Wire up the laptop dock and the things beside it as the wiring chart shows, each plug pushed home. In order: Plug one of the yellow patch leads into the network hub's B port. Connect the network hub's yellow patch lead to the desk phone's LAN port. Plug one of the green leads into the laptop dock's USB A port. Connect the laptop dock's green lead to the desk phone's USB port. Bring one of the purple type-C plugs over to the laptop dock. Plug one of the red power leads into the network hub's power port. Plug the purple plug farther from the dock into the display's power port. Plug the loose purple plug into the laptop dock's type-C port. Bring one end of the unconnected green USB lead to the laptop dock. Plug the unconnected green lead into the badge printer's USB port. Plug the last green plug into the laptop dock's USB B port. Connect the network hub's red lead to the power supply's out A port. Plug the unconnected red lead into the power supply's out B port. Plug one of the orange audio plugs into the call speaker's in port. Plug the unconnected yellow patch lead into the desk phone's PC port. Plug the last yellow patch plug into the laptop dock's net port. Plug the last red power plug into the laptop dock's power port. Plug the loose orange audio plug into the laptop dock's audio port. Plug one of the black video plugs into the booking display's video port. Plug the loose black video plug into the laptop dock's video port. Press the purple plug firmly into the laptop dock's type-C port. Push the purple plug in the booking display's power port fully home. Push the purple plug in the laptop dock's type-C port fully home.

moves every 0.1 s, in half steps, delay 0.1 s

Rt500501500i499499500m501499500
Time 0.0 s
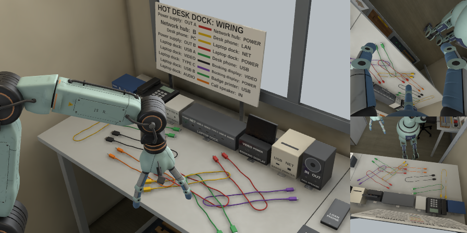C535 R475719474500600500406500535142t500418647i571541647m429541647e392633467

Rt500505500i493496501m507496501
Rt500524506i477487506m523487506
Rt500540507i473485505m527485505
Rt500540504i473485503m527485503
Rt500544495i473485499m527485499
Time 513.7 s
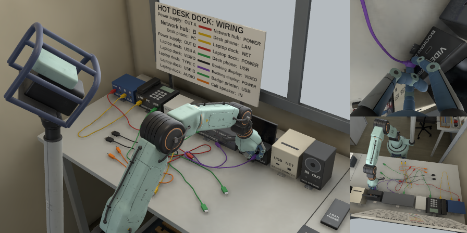C535 R557782574529594519564466569022t500529602i515507650m492509649e478695507

hold
hold
hold
Ri499504497m497504499
Ri510508498m488507500
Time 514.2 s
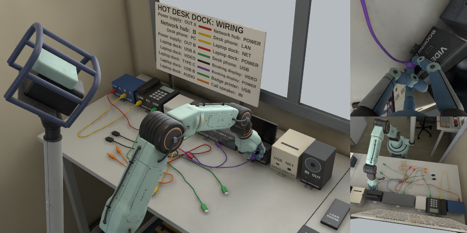C535 R557782574529594520564466569023t500529602i515508651m492509649e477695507

Ri509509498m489506499
Ri510508497m489506500
Ri509508497m499500501
Ri505507497m503498501
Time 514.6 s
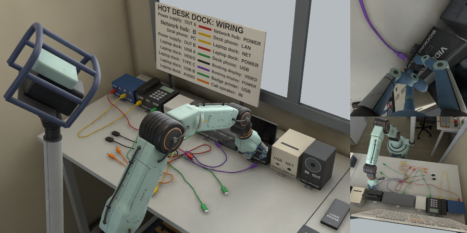C535 R556782574529594520564465569036t500528602i521511646m480516648e477695507

Ri501506500m508496501
Ri496506504m505497500
Ri486502502m502499500
Ri484502501
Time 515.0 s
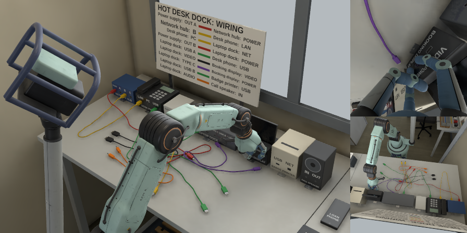C535 R556782574529593520563465569032t500529602i522511646m486513649e477694507

Ri485501501
Ri492501502
R499500498i503500502
R494496490i515499501
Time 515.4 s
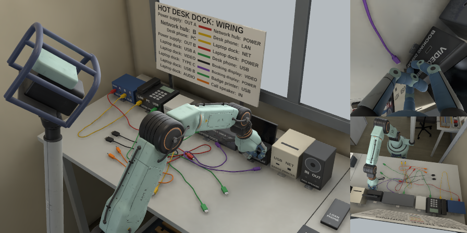C535 R557782574529593520564465569024t500528602i506511648m486513649e477695507

R490492478499504503500i515499499m499500499
R493490476495522515500i508500499m498499499
R499490482489540525500i501501499m497498498
R502492487488546528500
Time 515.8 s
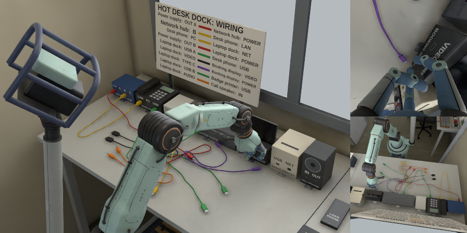C535 R555780570524596514574472562031t500529602i520510647m485512648e477694506

R503492489492540526500m498499499
R503494489496528516500i499500500
R504496491498516508500m499500500
R501496495
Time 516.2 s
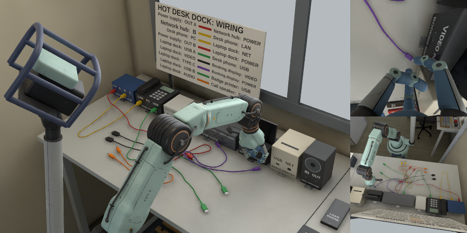C535 R555778567512599505590487541031t500528602i519511647m483511647e482699509

hold
hold
hold
R500500500501500502500i498499500m501499500
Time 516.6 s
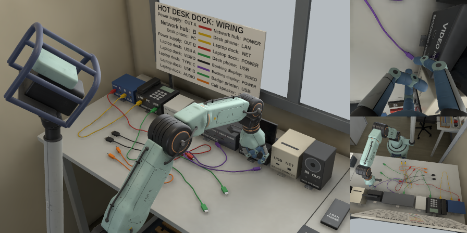C535 R555778567511599504591488540031t500528602i518510647m482511647e483700509

hold
hold
hold
hold
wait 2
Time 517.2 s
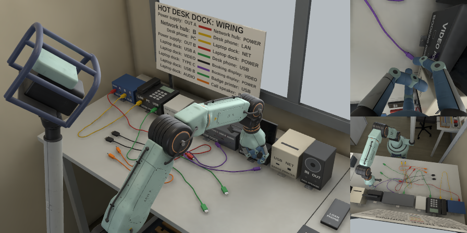C535 R555778567510599505591489540028t500529602i517509647m483510647e483700509

hold
hold
R500504500
R500508500498500501500
R500510500
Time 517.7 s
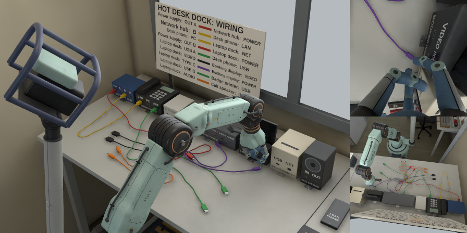C535 R555778567510599505591489540028t500529602i516509647m483510647e483700509

R500512500499500503500
R497512499499500503500
R500510500
R500510500498500501500
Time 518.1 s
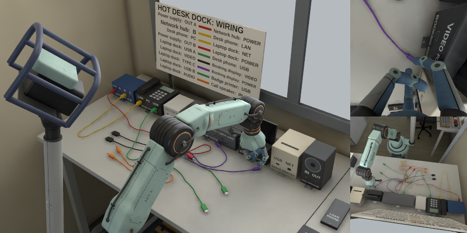C535 R555781566509600504591491540028t500528602i516509647m483510647e484701510

R500510500499500503500
R498512501499500503500
R500512500
R500512500498500501500
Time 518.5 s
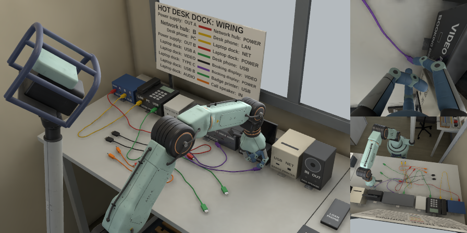C535 R555783567507600503591492540028t500529602i516509647m483510647e485702511

R500510500499500503500
R498510501499500503500
R500510500
R500510500498500501500
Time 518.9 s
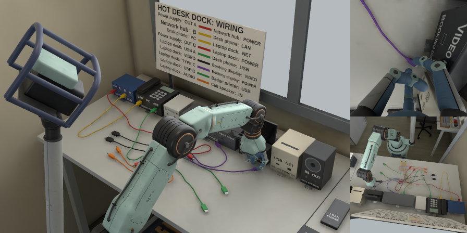C535 R555785567506600502591494540028t500528602i516509647m483510647e486703511

R500510500
R500510500
R500510500
R500510500
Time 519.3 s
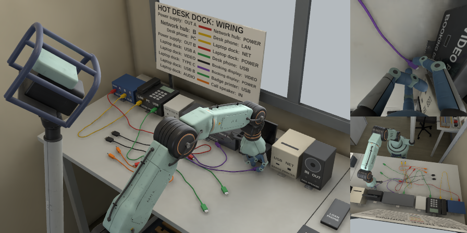C535 R555788567505600502592495540028t500529602i516509647m483510647e486704512

R500508500
R499508498
R500500500
hold
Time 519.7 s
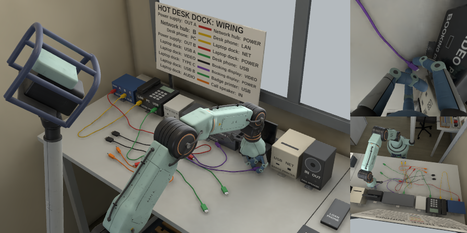C535 R555789567505600502591494540028t500528602i516509647m483510647e487704512

R500500500
hold
Ri501500500
hold
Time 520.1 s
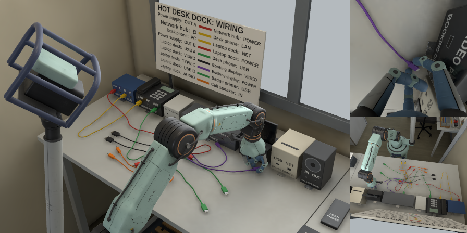C535 R555789567505600502592495540028t500528602i516510647m483510647e487705512

hold
hold
R499498498
Ri499500500
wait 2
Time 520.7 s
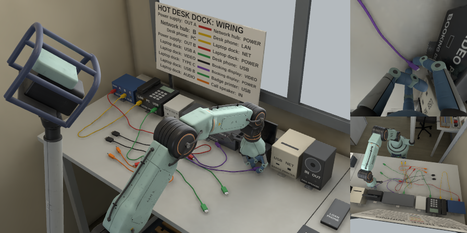C535 R554789566505600502592495540029t500529602i517510647m483510647e486704512

Ri494496500m505497500
hold
Ri495497500
Ri495498499m504498499
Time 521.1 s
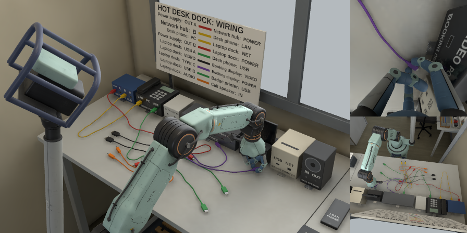C535 R555789566505600502592495540023t500528602i513507647m486508647e486704512

Ri493497498m506497498
Ri491497497m507497497
Ri490497496m509497496
R500502500i489499495m511497495
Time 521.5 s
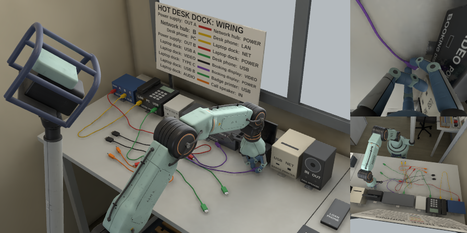C535 R555789566505600502592495540021t500528602i511505647m486506647e486704512

Ri489500495m512498494
hold
hold
R498494497
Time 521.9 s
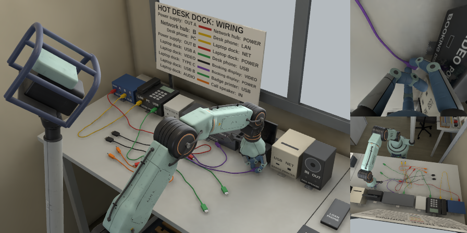C535 R555789566505600502592495540020t500528602i511504647m487506647e486704512

R496486493
R486478485
R476474475500504500500
R468476465500518500500
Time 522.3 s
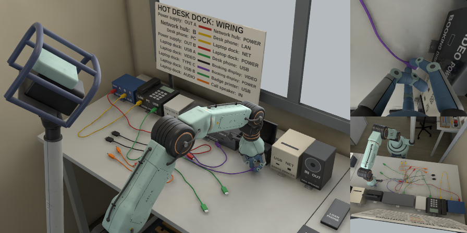C535 R552785564505600502592495540020t500528602i511504647m487506647e485702510

R465482460500530500500
R462488459501538502500
R462492459501542502500
R462494459498544501500
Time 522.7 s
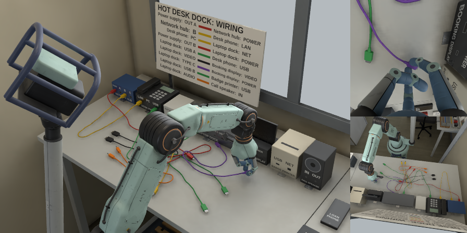C535 R544782555505600501598494517020t500529602i511504647m487507647e477693504

R462498459498542501500
R460502459498536501500
R461506458500528500500
R467514464500514500500
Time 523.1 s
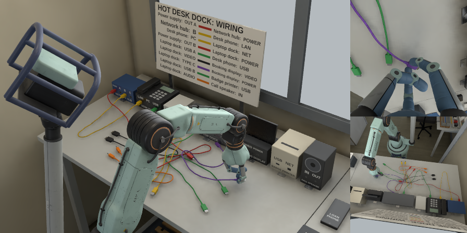C535 R536782546506600499599494487020t500528602i511504647m487507647e470687498

R474522471
R485522486
R495516496
R500510500
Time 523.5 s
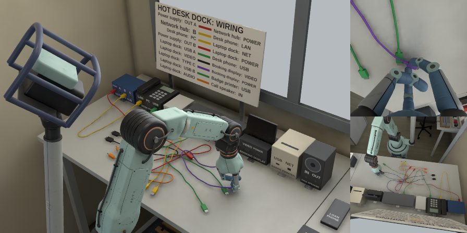C535 R531786541506600499598494483020t500529602i511504647m487507647e466684495

hold
hold
hold
Ri506503500m496502500
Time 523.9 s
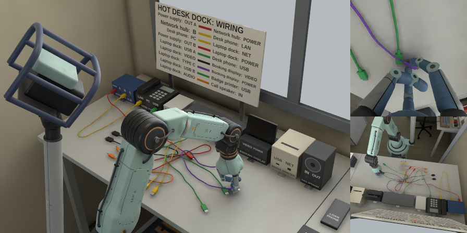C535 R531787541505600499598494484020t500528602i511504647m487507647e467684495

Ri510506500m493504500
Ri512507500m491505500
Ri506504500m496503500
Ri499501500m501500500
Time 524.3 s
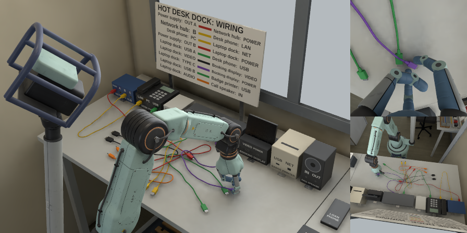C535 R531787541505600499598494484033t500528602i521510647m480511647e467684495

Ri496499500m503499500
Ri496499500m503499500
Rm502499500
hold
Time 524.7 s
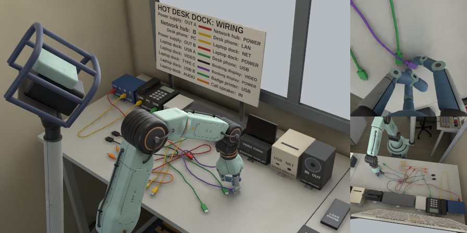C535 R531787541505600499598494484030t500529602i518510647m483510647e467684495

hold
Ri498499500
hold
hold
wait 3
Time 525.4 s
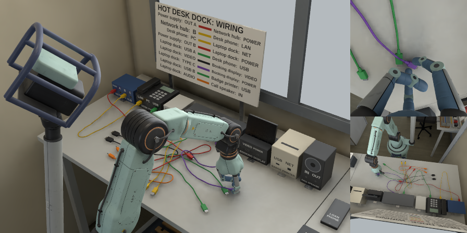C535 R531787541505600499598494484027t500528602i515509647m483510647e467684495

hold
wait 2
R500500500497508502500
R498500501491516505500
R499500503490518506500
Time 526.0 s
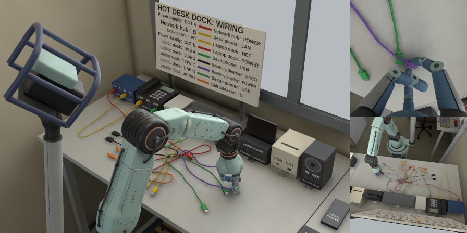C535 R531787541504600497598495480027t500529602i515509647m483510647e467684496

R501500502491516505500
R500504500495510503500
R500508500
R498508501
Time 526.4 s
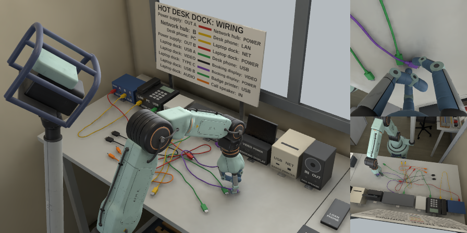C535 R531787541500600491596497471027t500528602i515509647m483509647e470687498

R498508501
hold
hold
hold
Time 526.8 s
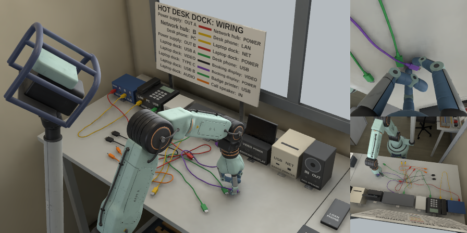C535 R531789541500600491596497471027t500528602i515509647m483509647e470687499

hold
R504502500
hold
R502502499
R502502499
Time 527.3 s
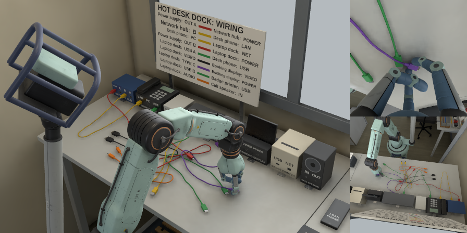C535 R531789541500600491596497471027t500529602i515508646m483509647e470687499

Ri501502501
hold
Ri502504502
Ri503505502
hold
R500500500i504505502
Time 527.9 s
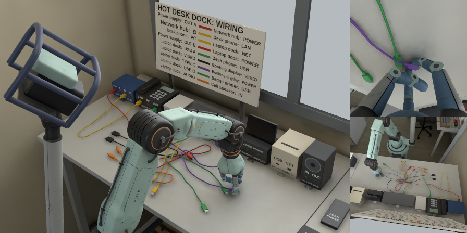C535 R531789541501600491596497471027t500529602i514509646m483509647e470687499

hold
R500500500i504502502
Ri504499501
Ri503497501
Ri502495500
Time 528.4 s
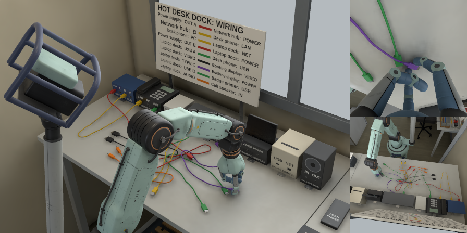C535 R531788541501600491596497471029t500528602i516511647m483509647e470687499

Ri500494499
Ri498494498
R500500500i496497498
R500496500i497502499
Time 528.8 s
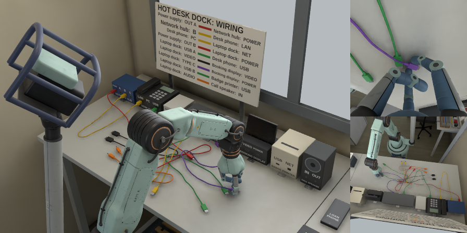C535 R531789541500600491596497471027t500529602i516504646m483509647e470687499

R500494500i499504500
R500496500i501504501
hold
hold
hold
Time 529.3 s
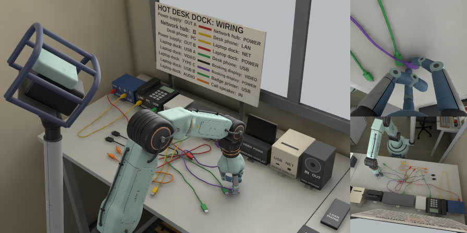C535 R531788541500600491596497471027t500529602i515508646m483509647e470687498

hold
hold
hold
hold
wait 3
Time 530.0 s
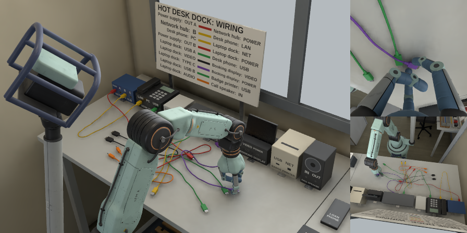C535 R531788541500600491596497471027t500529602i515508646m483509647e470687498

hold
hold
R500502500
R500506500
hold
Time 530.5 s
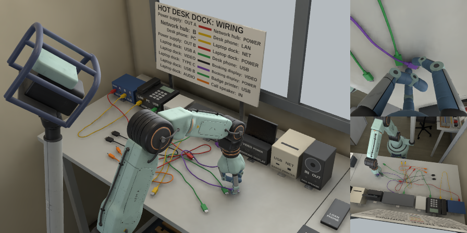C535 R531788541500600491596497471027t500528602i515508646m483509647e470687498

hold
hold
hold
hold
hold
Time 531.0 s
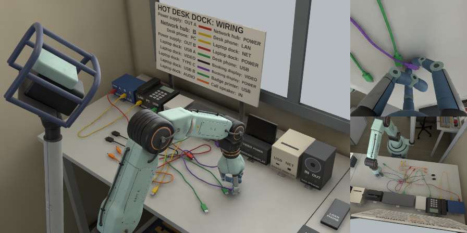C535 R531788541500600491596497471027t500528602i515508646m483509647e470687499

hold
hold
Ri492496500m508495500
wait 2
Ri490495498m510496498
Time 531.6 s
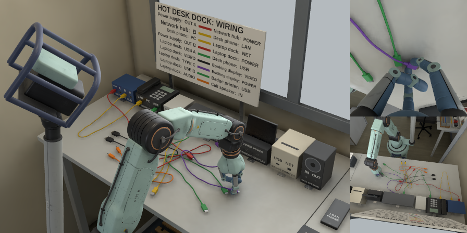C535 R531788541501600491596497471022t500529602i512506648m486506648e470687499

Ri486494496m515495495
Ri483494494m519495493
Ri481495491m523495489
Ri479496488m526496486
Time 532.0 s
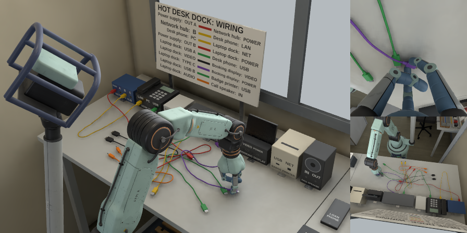C535 R531788541501600491596497471019t500528602i510503649m487504649e470687498

Ri479500489m527498486
hold
hold
hold
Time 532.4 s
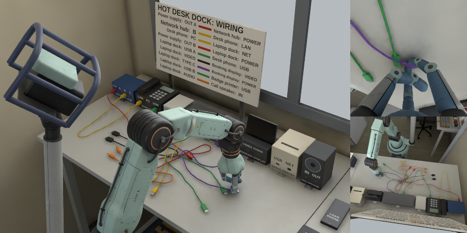C535 R531788541501600491596497471019t500528602i511502648m488505649e470687498

hold
hold
R500496500
R500490500500498500500
R494488501500490500500
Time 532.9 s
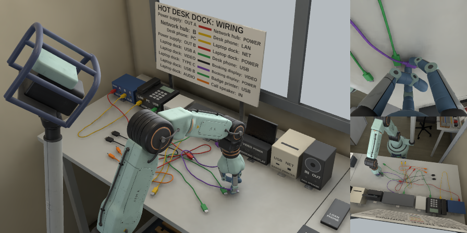C535 R531788541500600491596497471019t500529602i511503649m489506649e470687498

R488490500500482500500
R486496499500478500500
R488500500500478500500
R493502500
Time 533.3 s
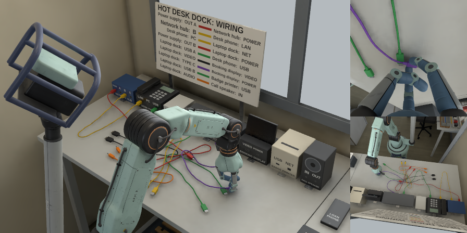C535 R529786541502600491598497482019t500528602i512503649m489507649e468685497

R497502499500496500500
R500500500
hold
Ri504502500m496502500
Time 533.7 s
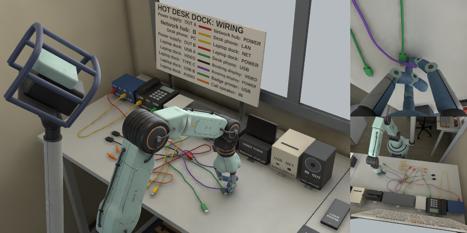C535 R528786541502600491599497488020t500529602i512503649m489507649e467685497

Ri507504500m493504500
Ri509505500m491506500
hold
Ri500502499m499500499
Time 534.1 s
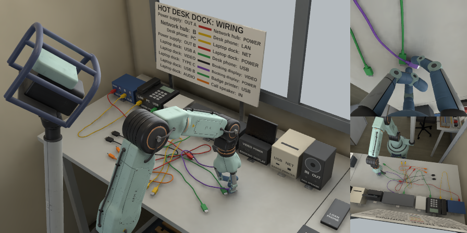C535 R528786541502600491599497488028t500528602i517506649m484510649e467685497

Ri496500499m502498499
Ri495500499m503497499
Ri497500499m502498499
Rm501499499
